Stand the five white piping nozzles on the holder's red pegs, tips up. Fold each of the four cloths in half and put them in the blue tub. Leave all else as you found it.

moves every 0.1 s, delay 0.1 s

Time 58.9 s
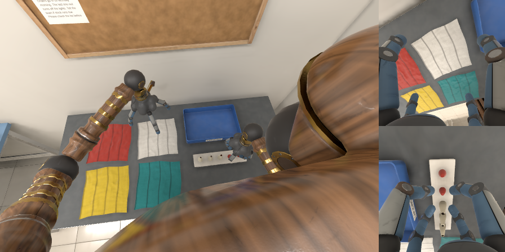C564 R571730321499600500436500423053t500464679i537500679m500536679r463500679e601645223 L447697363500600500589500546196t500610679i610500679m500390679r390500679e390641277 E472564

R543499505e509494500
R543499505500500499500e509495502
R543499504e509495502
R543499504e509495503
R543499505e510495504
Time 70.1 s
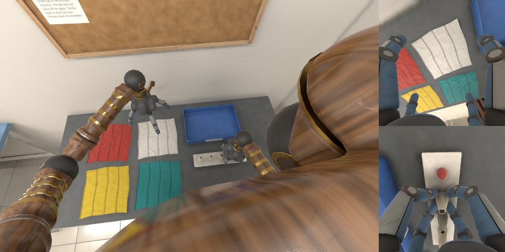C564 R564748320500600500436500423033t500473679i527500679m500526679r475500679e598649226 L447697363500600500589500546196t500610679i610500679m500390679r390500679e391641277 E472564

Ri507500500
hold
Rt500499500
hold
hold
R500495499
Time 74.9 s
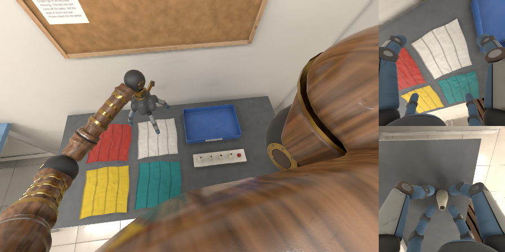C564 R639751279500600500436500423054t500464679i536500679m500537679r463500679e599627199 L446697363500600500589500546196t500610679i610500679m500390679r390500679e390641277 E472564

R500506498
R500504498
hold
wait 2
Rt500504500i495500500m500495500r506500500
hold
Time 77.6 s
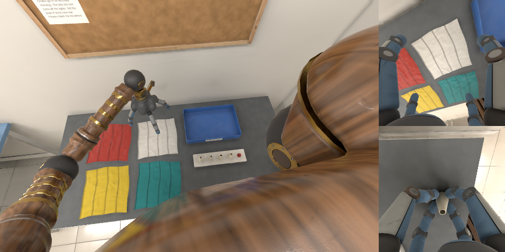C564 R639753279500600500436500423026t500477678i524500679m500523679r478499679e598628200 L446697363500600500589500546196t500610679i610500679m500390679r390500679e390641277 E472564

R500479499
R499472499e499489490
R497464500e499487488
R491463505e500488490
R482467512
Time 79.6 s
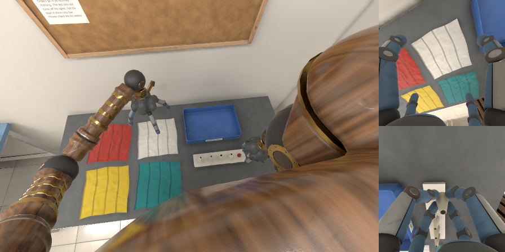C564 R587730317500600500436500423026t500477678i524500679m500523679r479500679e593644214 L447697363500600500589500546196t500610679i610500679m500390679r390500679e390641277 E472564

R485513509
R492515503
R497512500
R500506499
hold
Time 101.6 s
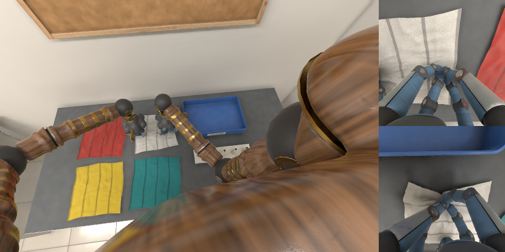C564 R471729359500600501436501423000t500511673i514500671m500530676r486501671e541671282 L427728351500600500437500423000t500511681i513503679m501497681r488502680e366617277 E472564

L500497499t500532500i532497501m499456498r468498500
L500497499t500522499i528499502m500462499r472499500
L501496499500500499500t500511498r485500499
L501496500
L501496500500500498500
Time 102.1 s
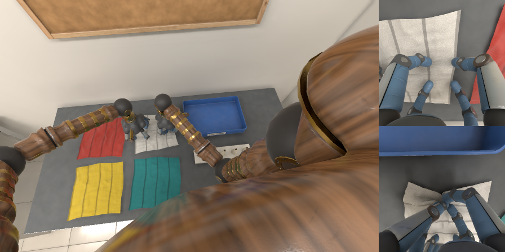C564 R471729359500600501436501423000t500511673i514500671m500530676r486501671e541671281 L427727351501600500437501423071t500545679i546500679m500454679r455500679e365617277 E472564

L502497499500500498500i501500500
L502497499500500498500
L502497499501500498500
L502497500501500497500
L503498500
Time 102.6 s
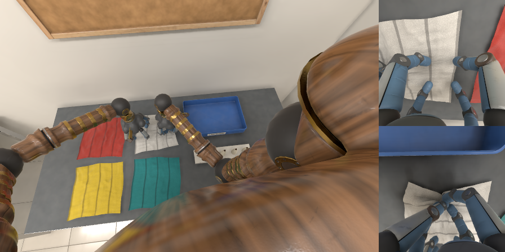C564 R471729359500600501436501423000t500511673i514500671m500530676r486501671e541671281 L427726351505600501437504423075t500547679i547500679m500453679r453500679e364617275 E472564

L503498500500500498500
L504499500500500498500
L503499500500500498500
L504500499500500498500
L504500499500500498500
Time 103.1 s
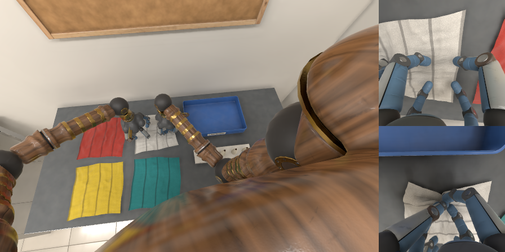C564 R471729359500600501436501423000t500511673i514500671m500530676r486501671e541671281 L429725351509600501437506423075t500547679i547500679m500453679r453500679e364617274 E472564

L503501499500501498500
L502501500501501498500
L502502500501500498500
L502502499500500498500
L501502499
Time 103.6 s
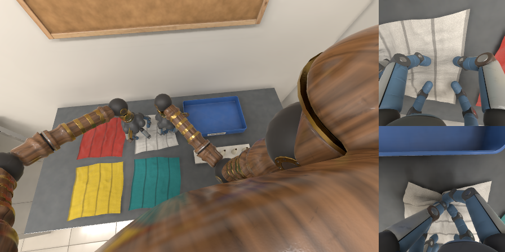C564 R471729359500600501436501423000t500511673i514500671m500530676r486501671e541671282 L430726351513599501437509423075t500547679i547500679m500453679r453500679e364619272 E472564

L501502499
L501502499
L501502499
hold
L501501500
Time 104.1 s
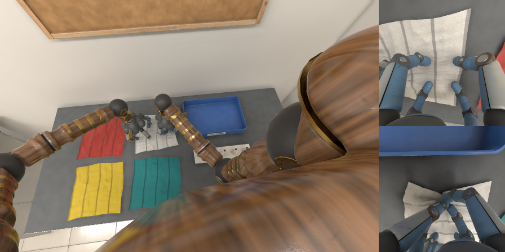C564 R471729359500600501436501423000t500511673i514500671m500530676r486501671e541671281 L430728351514599501437509423075t500547679i547500679m500453679r453500679e364620272 E472564

hold
L501501499
L501502499r499500501
hold
Lr499500501
L501502499500500499500t500500501
hold
Lr498500501
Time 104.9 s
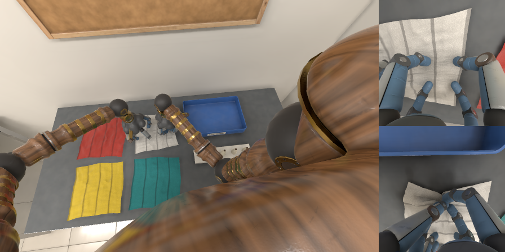C564 R471729359500600501436501423000t500511673i514500671m500530676r486501671e541671282 L430728352513599501437509423075t500547679i547500679m500453679r453500679e364620272 E472564

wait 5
Lr497500501
hold
Lr497501501
hold
Lt500501500
hold
L501503500
hold
Lr496500501
hold
hold
Lt500499499i498500499m500503499r500500501
L500502499t500492497i488500496m500513496r511500497
L499502499t500484495i478500492m500523492r522500493
L500502498t500481493i473500489m500527488r528500488
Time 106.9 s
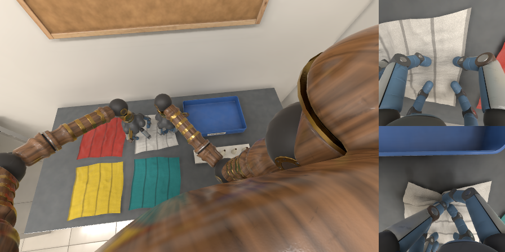C564 R471729359500600501436501423000t500511673i514500671m500530676r486501671e541671282 L430728352513599501437509423069t500545678i544500678m500457678r455500678e364620273 E472564

Ri487500493 L500501499t500484495i479500492m500521491r522500491
L500500499t500509505i514500507m500485507r486500507
L499501499t500512507i519500510m500480511r481500510
Rr510499494 L499502499
L498503499i505500503m500495503r494500503
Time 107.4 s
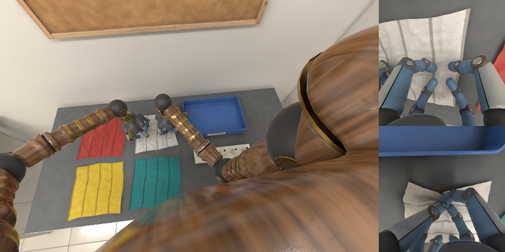C564 R471729359500600501436501423000t500511673i514500672m500530676r486501671e541671282 L430729352514599501437510423046t500533675i533500676m500467676r468500676e364620272 E472564

Lt500501501i492500498m500508497r504500500
L497504498t500494498i481500492m500519492r513500495
L497504498t500487494i472500486m500528486r523500489
L498502499t500487495i478500489m500522489r522501489
L499501500i487500494m500513494r514500494
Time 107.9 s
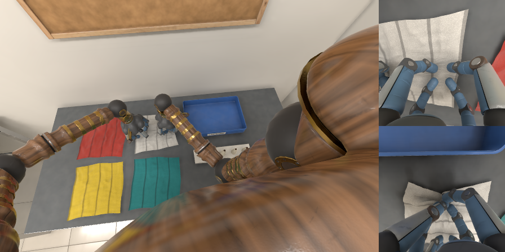C564 R471729359500600501436501423000t500511673i514500672m500530676r486501671e541671282 L429730351514599501437509423029t500527673i521500671m500479672r479500672e364620272 E472564

Lt500499502i500500503m500500503r501500502
L499500499t500513508i520499512m500480512r480500512
L499500499m500481511
Lt500512507
Lt500512506r488500505
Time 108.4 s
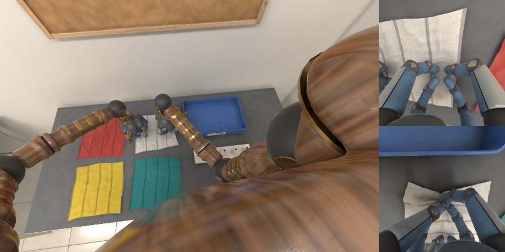C564 R471729359500600501436501423000t500511673i514500672m500530676r486501671e541671282 L428730351514599501437510423029t500523674i525500676m500474676r479500674e364621271 E472564

Lt500513507i502500501r488499505
Lt500514507r487499506
L499504498t500515507r486499506
L500500499t500516506r486499505
L499502498t500517506r485499505
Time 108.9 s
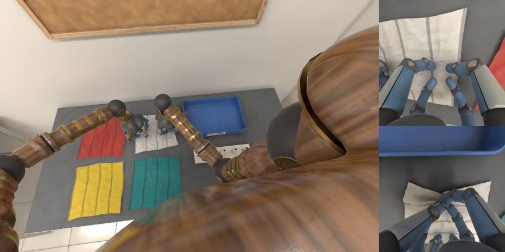C564 R471729359500600501436501423000t500511673i514500672m500530676r486501671e541671282 L428729352514599501437510423037t500525676i531500679m500469679r474501677e364620271 E472564

Lt500519505i504500500m500496500r483499504
L498502497t500524504i509500500m500490500r478499503
L498499497t500532503i514500500m500485500r470499502
L498498498t500537501i517500500m500483500r466499500
L499497498t500537498i518500500m500482500r465500498
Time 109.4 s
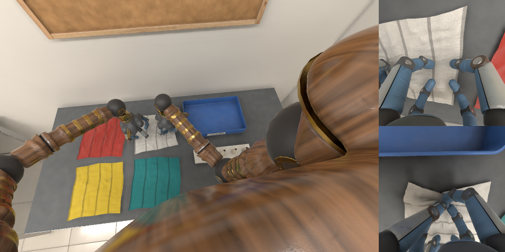C564 R471729359500600501436501423000t500511673i514500672m500530676r486501671e541671282 L428728352514599501437509423063t500544680i539500679m500461679r457500680e363620271 E472564

L499495499500500502500t500532495i519500500m500482500r471500496
L499494499500500503500t500515497i519500500m500481500r487501498
L499494499500500503500t500499500i519500500m500481500r498501500
L498495499500500504500t500497502i519500500m500481500r498501502
L497496499500500504500t500498502r498500502
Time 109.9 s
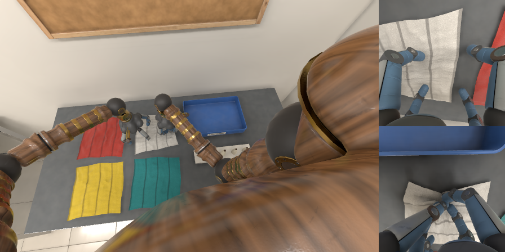C564 R471729359500600501436501423000t500511673i514500672m500530676r486501671e541671281 L427725351510599501437507423130t500583677i567500679m500433679r422500677e363618272 E472564

L496497499500500504500t500500501
L495498499500500504500
L495498499499500504500t500499500r501500500
L495498499499500503500
L496499499500500503500
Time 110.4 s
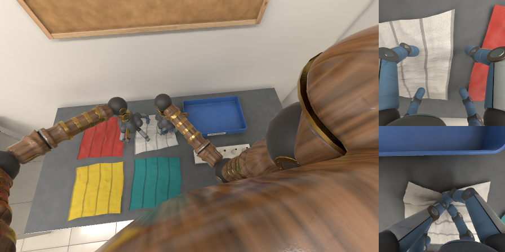C564 R471729359500600501436501423000t500511673i514500672m500530676r486501671e541671282 L424724351503600500436502423140t500580679i579500679m500421679r420500679e363616274 E472564

L496499498500500504500
L495498498500500504500
L495498499500500504500
L496498499500500504500
L496499499499500504500e502494508
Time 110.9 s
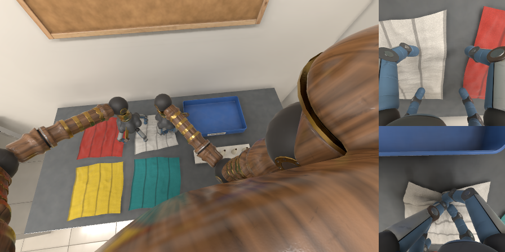C564 R471729359500600501436501423000t500511673i514500672m500530676r486501671e541671281 L421724350497600500436498423140t500580679i579500679m500421679r420500679e363615275 E472564

L495499499499500504500
L495498499500500504500
L496498499500500504500
L496498499500500504500
L495499499500500504500
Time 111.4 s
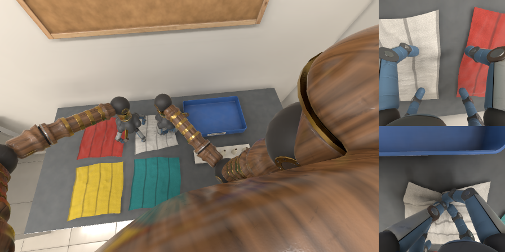C564 R471729359500600501436501423000t500511673i514500672m500530676r486501671e541671281 L418723350489599499437493423140t500580679i580500679m500421679r420500679e363612278 E472564

L495499498499500504500
L496499498499500503500
L496499499500500502500
L495500499500500502500
L495501499
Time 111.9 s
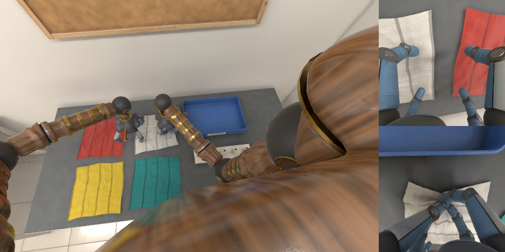C564 R471729359500600501436501423000t500511673i514500672m500530676r486501671e541671281 L415723350484599499437489423140t500580679i580500679m500421679r420500679e363611279 E472564

L497503499
L498503499
L499503499
L500503499
L501503499
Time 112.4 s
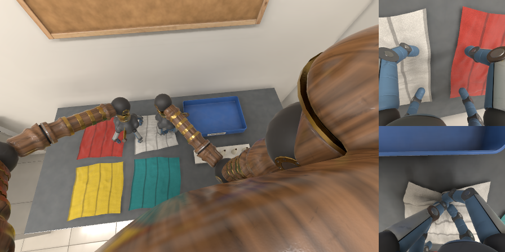C564 R471729359500600501436501423000t500511673i514500672m500530676r486501671e541671281 L412725350483598498437488423140t500580679i580500679m500421679r420500679e363612279 E472564

L501502499
L501501499
L501501499
L501501500
hold
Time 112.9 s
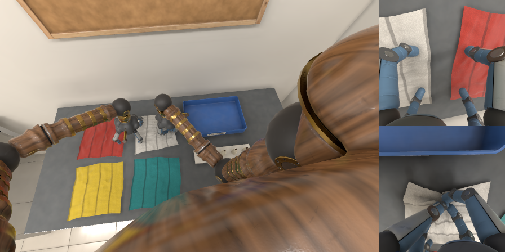C564 R471729359500600501436501423000t500511673i514500672m500530676r486501671e541671281 L412726350483598498437488423140t500580679i580500679m500421679r420500679e364613278 E472564

hold
hold
L500500499
L500501499
L500502499
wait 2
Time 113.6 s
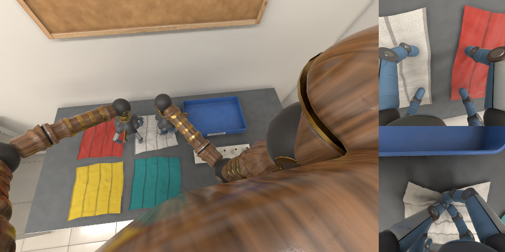C564 R471729359500600501436501423000t500511673i514500672m500530676r486501671e541671282 L412727350483599499437488423140t500580679i580500679m500421679r420500679e364613278 E472564

hold
hold
L501501499
hold
Lm500499500
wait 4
Lt500499500i498500500m500501500r501500500
L501502499t500492500i489500500m500511500r511500500
L502502499t500486500i480500499m500520499r520500499
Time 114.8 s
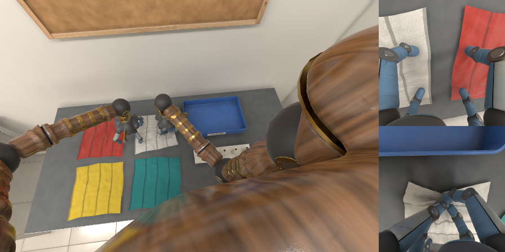C564 R471729359500600501436501423000t500511673i514500672m500530676r486501671e541671282 L412727350483599499437488423139t500580679i579500679m500421679r420500679e364613278 E472564

L502502499500500500500t500480498i469499496m500531496r529500496
L502501500t500482497i474499496m500525496r523500496
L502500500t500507500i510500501m500489501r489500501
L503500499t500508502i515500503m500484503r485500503
L503500499500500500500t500510502i517500503m500483503r484500503
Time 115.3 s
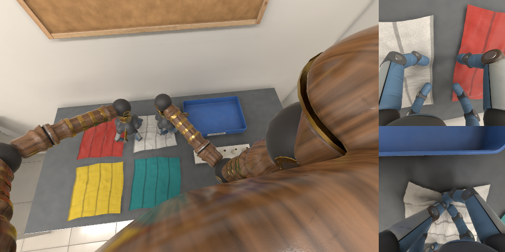C564 R471729359500600501436501423000t500511673i514500672m500530676r486501671e541671281 L413727350484599499437489423093t500560677i553500676m500447676r446500676e365614278 E472564

L503500499500500499500t500499500i505500501m500493501r498500500
L503501499t500499500i504500501m501494501r500500499
L503502499t500496500i500500501m501498501r503500500
L504502500500500500500t500496500i494500500m501506500r506500500
L504502500500500499500t500491499i486499498m501514498r514500498
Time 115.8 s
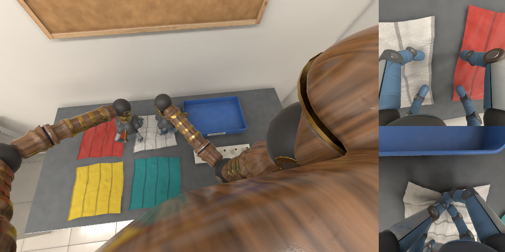C564 R471729359500600501436501423000t500511673i514500672m500530676r486501671e541671282 L414727350485599499437489423111t500567679i565501679m499436678r433500678e364614278 E472564

L504502499t500484497i475498495m502524495r524500495
L503501499t500483497i477499495m501523495r522500495
L503500499t500503501i508500502m500491502r494500502
L502501499t500507502i514500504m500485504r488500504
L503501499501500499500t500507502
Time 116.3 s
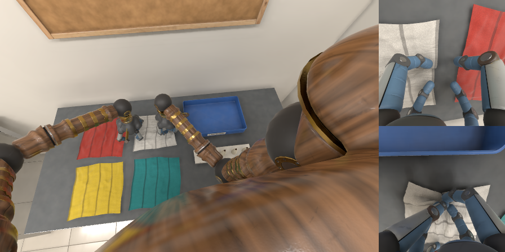C564 R471729359500600501436501423000t500511673i514500672m500530676r486501671e541671281 L415728350486599499437490423073t500550677i543500675m500458675r455500675e365615278 E472564

Li509500502m500491502
Li509500502m500492502
Li510500502m501492502
Li510500502m501491502
Li511499502m501490502
L503502500i504500501m500496501
L504502501t500496499i495500500m500505500r507500499
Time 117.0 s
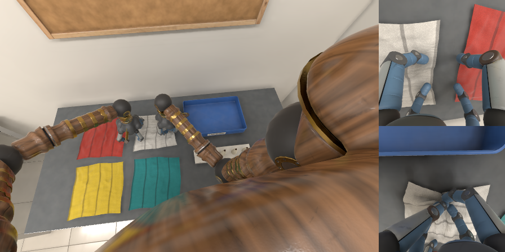C564 R471729359500600501436501423000t500511673i514500672m500530676r486501671e541671282 L416728350487599499437491423092t500557679i554500678m500446678r443500679e364615277 E472564

L504502501t500490498i487499498m500513498r515500497
L503501502500500500500t500484496i478498494m501522494r524500493
L502501502t500485497i479498494m501521494r521500494
L503500502500500499500t500486496i481500494m501519494r518500494
L503500501t500505504i512500506m500487506r488500506
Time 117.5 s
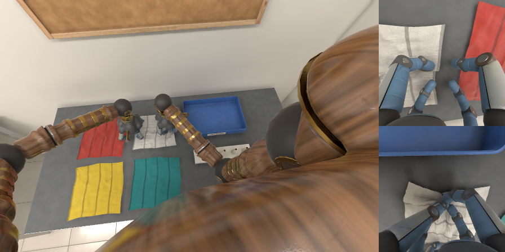C564 R471729359500600501436501423000t500511673i514500672m500530676r486501671e541671281 L417729351488599499437492423053t500540675i533500673m500468673r467500673e365615278 E472564

L502500501i517500507m500483507
L502501502t500507504i514500506m500486506r487500506
L502501502i507500503m500492503
L503502502500500499500t500496500i503499502m500497502r503500500
L504502502t500496499i497499500m500502500r507500498
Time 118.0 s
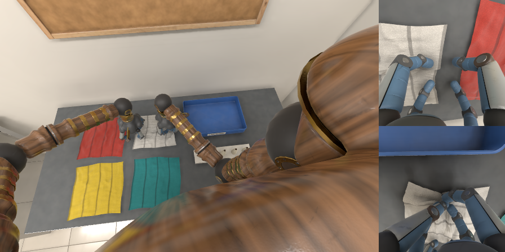C564 R471729359500600501436501423000t500511673i514500672m500530676r486501671e541671282 L417729352489599499437492423065t500545679i540502677m500461677r455500679e366616279 E472564

L504502502t500490497i489498497m500510497r514500495
L503502502t500485494i479497492m500519493r523500491
L503501502501500500500t500486495
L503499501501500499500t500487495i482499492m500518493r518500493
L503499501t500510505i513500507m500487507r487500507
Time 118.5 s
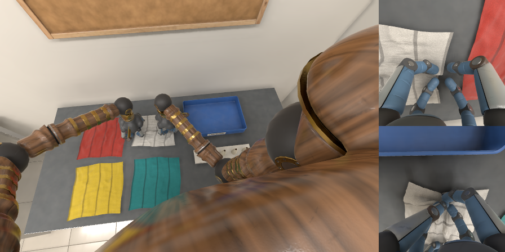C564 R471729358500600501436501423000t500511673i514500672m500530676r486501671e541671281 L419729353490600500437493423030t500528673i521500670m500479671r478500671e367616279 E472564

Lt500511506i516500509m500484509r485500509
L502500501t500505503i507500505m500493505r494500505
Lt500503502i506500504m500493504r495500503
Lt500499500i502500501m500497501r501500500
Lt500500501i507499503m500492503r495500501
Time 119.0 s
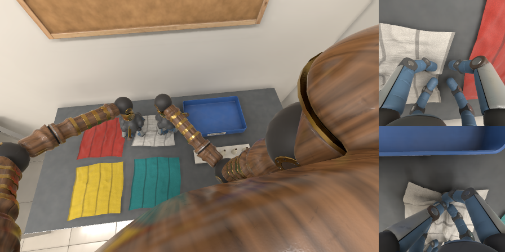C564 R471729359500600501436501423000t500511673i514500672m500530676r486501671e541671282 L419729354491600500437494423044t500535678i529501677m500472676r469500678e367617280 E472564

Li507499503m500491503r497500501
Lt500497501i504499503m500495503r499500501
L503501500500500499500t500497499i499499500m500501500r506500498
Lt500492496i490499496m499510496r515500494
L503502501t500486493i481499491m500519491r523500489
L503501501r518500492
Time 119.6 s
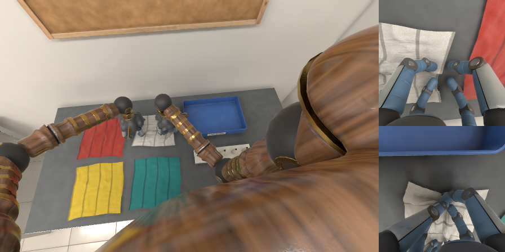C564 R471729359500600501436501423000t500511673i514500672m500530676r486501671e541671282 L420729355492600500436495423038t500531677i527501676m500473676r472500676e367617279 E472564

L503499501500500499500t500507504i509500505m500490506r490500506
Lt500507506i510500508m500489509r489500509
L502499500t500505505
L503500500t500498501i501500503m500498503r501500502
L503501501t500495500i500500502m500499502
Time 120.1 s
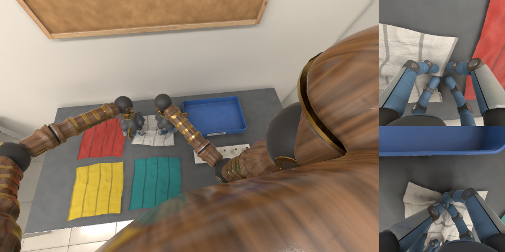C564 R471729359500600501436501423000t500511673i514500672m500530676r486501671e541671282 L421729355493600499436495423031t500528678i523500677m500478677r475500679e368617280 E472564

L503501501500500499500t500495500i499499502m501501502r505500500
L503502501i498498502
L503502501t500496500i497497501m501502502r505500500
L503502501t500496500i497496501
L503502501501500499500t500496500i496496501m501503501r506500500
